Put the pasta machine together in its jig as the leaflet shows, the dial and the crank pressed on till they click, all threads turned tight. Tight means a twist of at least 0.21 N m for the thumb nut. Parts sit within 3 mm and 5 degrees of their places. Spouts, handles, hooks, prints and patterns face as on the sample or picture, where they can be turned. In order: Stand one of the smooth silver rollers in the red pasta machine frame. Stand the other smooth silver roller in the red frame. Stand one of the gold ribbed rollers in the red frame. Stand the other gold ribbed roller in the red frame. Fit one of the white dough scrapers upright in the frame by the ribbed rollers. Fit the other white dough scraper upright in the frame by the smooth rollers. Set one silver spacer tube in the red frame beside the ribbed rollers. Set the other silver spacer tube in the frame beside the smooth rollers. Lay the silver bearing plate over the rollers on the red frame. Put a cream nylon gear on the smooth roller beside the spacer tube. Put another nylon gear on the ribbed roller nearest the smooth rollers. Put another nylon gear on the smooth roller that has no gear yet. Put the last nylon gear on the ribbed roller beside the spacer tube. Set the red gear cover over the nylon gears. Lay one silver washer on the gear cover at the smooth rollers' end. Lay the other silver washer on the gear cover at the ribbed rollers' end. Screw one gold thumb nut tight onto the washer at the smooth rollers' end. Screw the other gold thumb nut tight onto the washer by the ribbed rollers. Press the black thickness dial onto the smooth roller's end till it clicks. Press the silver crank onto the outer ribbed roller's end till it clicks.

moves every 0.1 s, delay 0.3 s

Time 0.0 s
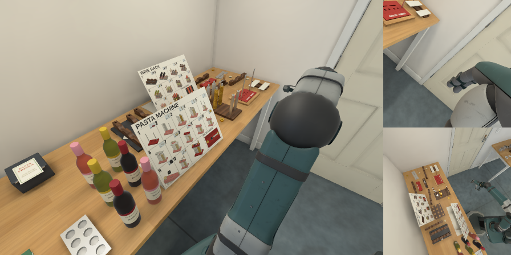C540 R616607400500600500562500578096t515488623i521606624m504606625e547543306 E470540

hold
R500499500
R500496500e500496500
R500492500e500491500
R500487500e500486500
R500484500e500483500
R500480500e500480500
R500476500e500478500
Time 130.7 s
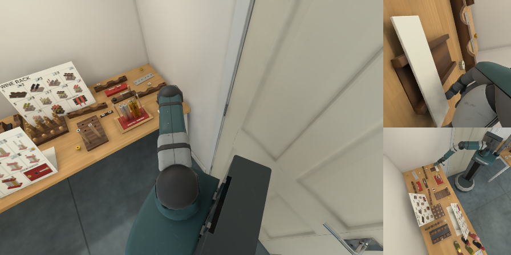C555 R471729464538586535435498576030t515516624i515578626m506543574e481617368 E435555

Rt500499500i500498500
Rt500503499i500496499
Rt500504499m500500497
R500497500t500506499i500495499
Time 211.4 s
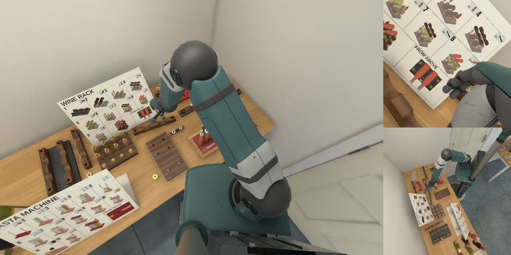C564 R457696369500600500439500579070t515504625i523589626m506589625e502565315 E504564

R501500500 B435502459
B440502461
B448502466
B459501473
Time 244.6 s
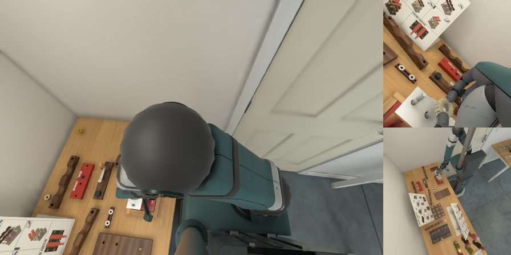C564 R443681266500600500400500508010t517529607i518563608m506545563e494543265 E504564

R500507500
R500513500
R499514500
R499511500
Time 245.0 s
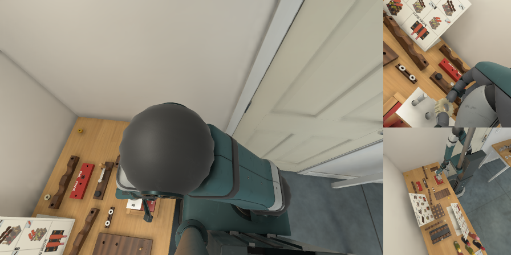C564 R443681265500600500400500507010t517529607i518563608m506545563e493544265 E504564

R500508500
R501507500
R501506500
R500504500
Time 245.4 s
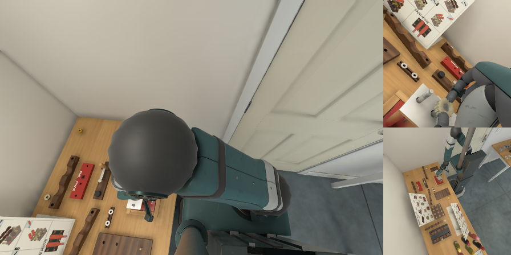C564 R442686265500600500400500507010t517529607i518563608m506545563e489548265 E504564

R500503500
R501503500
hold
R500501500
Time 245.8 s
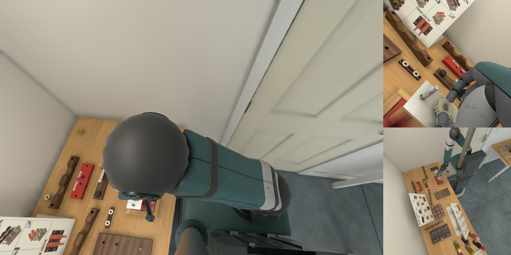C564 R442688265500600500400500507010t517529607i518563608m506545563e487549266 E504564

hold
hold
R500503500
R500505500
R500504500
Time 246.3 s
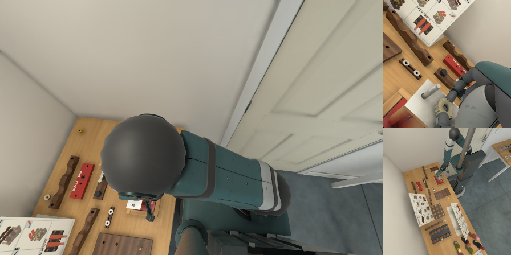C564 R443689265500600500400500507010t517529607i518563608m506545563e486550266 E504564

hold
hold
hold
Rt500502499i500496498
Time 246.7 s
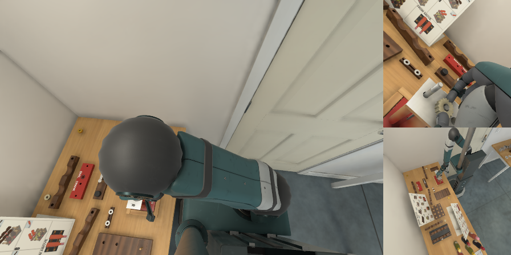C564 R442691265500600500400500507010t517529607i518563608m506545563e485551266 E504564

Rt500499500i500499500
Rt500498500i500502500
Rt500496500i500504500
Rt499491500i499510499m500499503
Rt499493500i499508499m500500506
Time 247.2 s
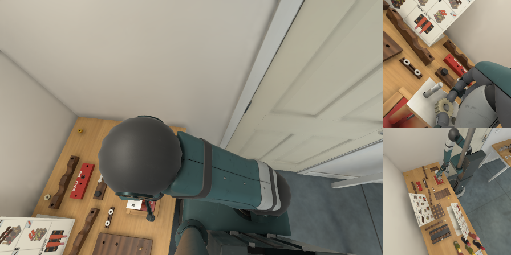C564 R442691265500600500400500507011t518528607i518564608m506545563e485551266 E504564

Rt499497499m500500506
Ri500501500m500500506
R500497500m500500505
R500492500t500501500i500499500m500500504
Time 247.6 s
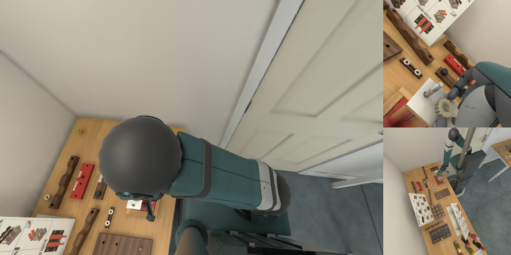C564 R442691265500600500400500507023t517520607i517573608m506544567e485551266 E504564

R501486500
R501481500
R501480500m500500501
R500482500
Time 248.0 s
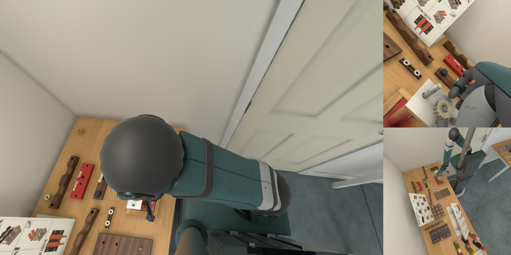C564 R442689265500600500400500507022t516521606i517573608m506544573e488549265 E504564

R500488500
R500494500
hold
hold
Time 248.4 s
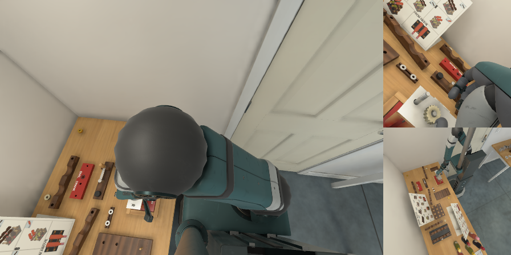C564 R442681265500600500400500507022t516522606i517572608m506544574e494543265 E504564

hold
R499495504499502500500
R498491510499505500500
R496493520498508501500
R494497529497511501500
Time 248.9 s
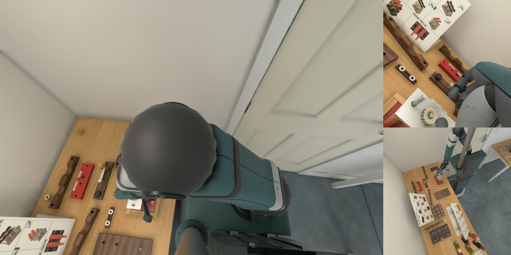C564 R443680265500600500400500508022t516522606i517572608m506544574e495542265 E504564

R492500538497515501500
R492500544496517502500
R492500548496518502500
R492500550496518503500
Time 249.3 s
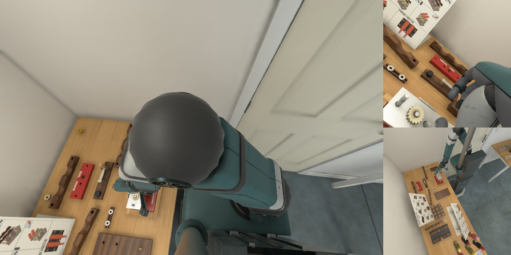C564 R440678274499600497402499521022t516522606i517572608m506544574e497542270 E504564

R491500552496518503500
R492500553496518503500
R493500554496518503500
R494500555496518504500
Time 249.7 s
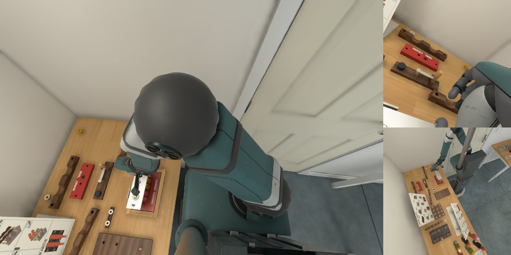C564 R437678293494599491411498545022t516522606i517572608m506544574e496544279 E504564

R495501556496518504500
R495500557496517504500
R496500557496517504500
R497501558496517505500
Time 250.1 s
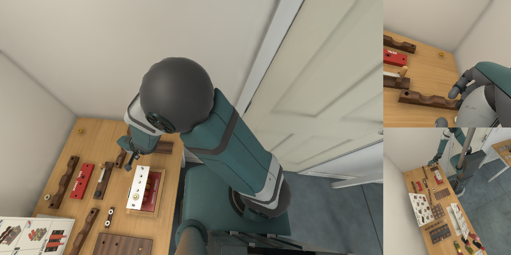C564 R433678314486598487425498566022t516522606i517572608m506544574e496548289 E504564

R497507557496517505500
R498515554497515505500
R498528546498513504500
R499540536498510504500
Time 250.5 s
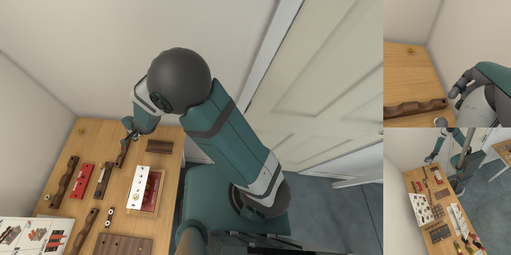C564 R430679337477596485444499583022t516522606i517572608m506544574e496553299 E504564

R500549523499506502500
R501554512500503501500
R502555504
R502552501
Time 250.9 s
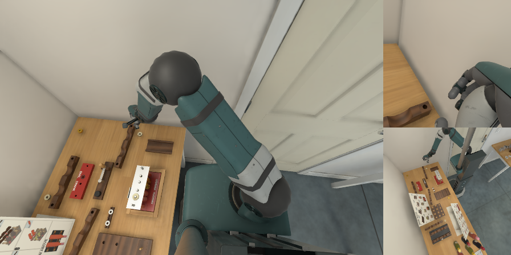C564 R429691354469594486459500591022t516522606i517572608m506544574e491568310 E504564

R501541500
R501529500
R501515500
hold
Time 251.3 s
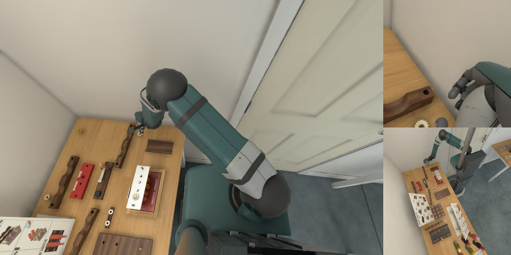C564 R429713356469594486460500592022t516522606i517572608m506544574e485585315 E504564

R500500500
hold
hold
R497509499
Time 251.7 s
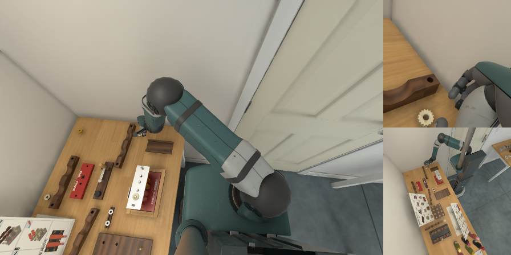C564 R429718356469594486460500592022t516522606i517572608m506544574e484588316 E504564

R494518498500499500500
R492525496
R492526496500498500500
R493523496
R495516497
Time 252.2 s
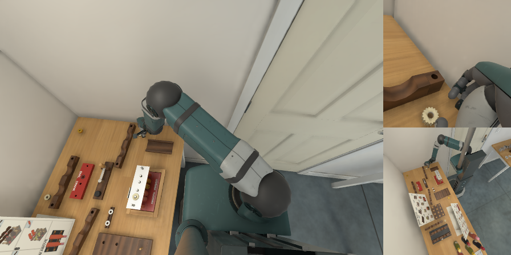C564 R427725355469594486459500591022t516522606i517572608m506544574e483594316 E504564

R497508499
hold
R500500500
hold
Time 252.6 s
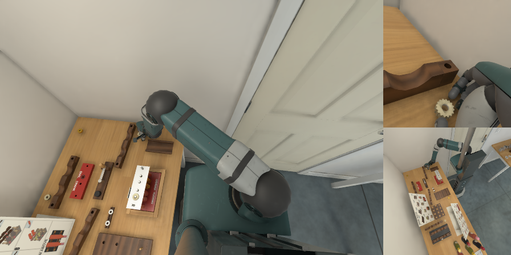C564 R425732354469594485458500591022t516522606i517572608m506544574e481602316 E504564

Rt501505500i501495500
hold
Ri501495500
Ri500495500
Rt500501500i500495500
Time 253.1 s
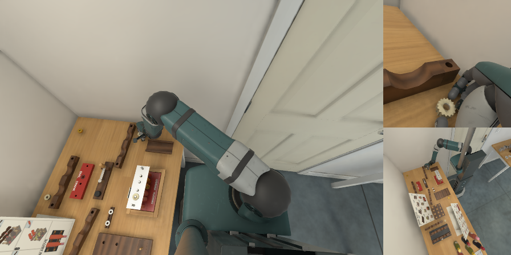C564 R425732354469594485458500591016t517525606i517569608m506544574e481602316 E504564

Rt500502500i500495500
Rt500501500i500499500
Rt500501499i500499499m500500499
Rt500503498i501497498m500500497
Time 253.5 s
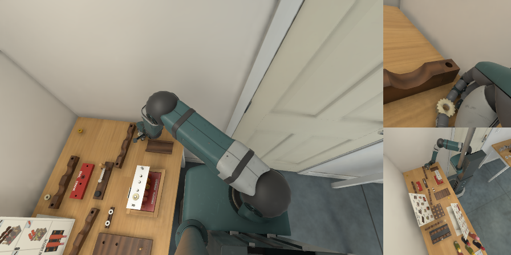C564 R425732354469594485458500591012t517527607i518563608m506544574e481602316 E504564

Ri501495498
Rt500504499i501494498m500500497
R500497500m500500497
R500494500t501504499i501494498m500500497
R500489500m500500497
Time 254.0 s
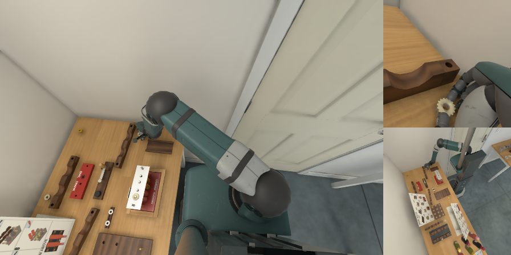C564 R425732354469594485458500591010t517528606i518563607m506544572e481602316 E504564

R500487500t500504498m500500497
R500485500i501493497m500500497
R500486500m500500497
R500491500
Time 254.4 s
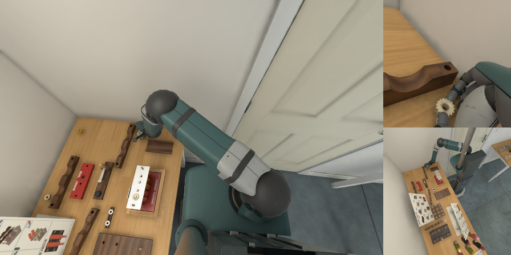C564 R425729354469594485458500591010t518529607i518563608m506544568e481598316 E504564

Rm500501498
hold
hold
R500488499
